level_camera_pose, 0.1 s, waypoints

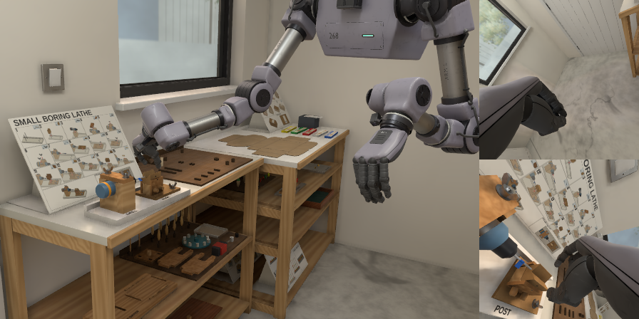R -264 364 1334, 24 86 44, -78 -10 62, 25, tips 15 18 124, 23 74 125, 5 43 74, -11 40 66, -27 38 59. L 283 280 841, 12 99 -11, 84 -4 54, 0, tips 14 -41 123, 21 -51 125, 5 -50 125, -11 -51 122, -29 -52 109. Base. Camera 493, 1 25 97, 100 -4 0
R434591584524586544422490562025t500500500i500500500m500500500r500500500l500500500 L571570460512599489584496554000t500500500i500500500m500500500r500500500l500500500 B500500500

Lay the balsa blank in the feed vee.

R434591594522583551418487556017t500505500i499495500m500500499 Lt501497499i500503499m500501500
